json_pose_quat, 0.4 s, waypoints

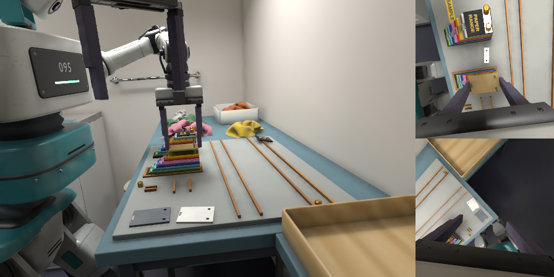R 370 -180 277, 0 0 -100, -71 -71 0, 128. L 381 132 92, -1 0 -100, 99 11 -1, 83. Base. Camera 479 -587 294, -3 97 -26, 100 2 -7
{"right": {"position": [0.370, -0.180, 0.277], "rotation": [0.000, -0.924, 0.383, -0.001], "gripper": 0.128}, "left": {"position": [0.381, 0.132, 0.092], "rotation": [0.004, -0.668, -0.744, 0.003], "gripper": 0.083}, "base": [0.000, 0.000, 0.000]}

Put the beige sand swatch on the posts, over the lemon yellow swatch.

{"right": {"position": [0.370, -0.179, 0.278], "rotation": [0.000, -0.925, 0.380, -0.001]}, "left": {"position": [0.382, 0.132, 0.080], "rotation": [-0.004, -0.669, -0.744, 0.001], "gripper": 0.096}}
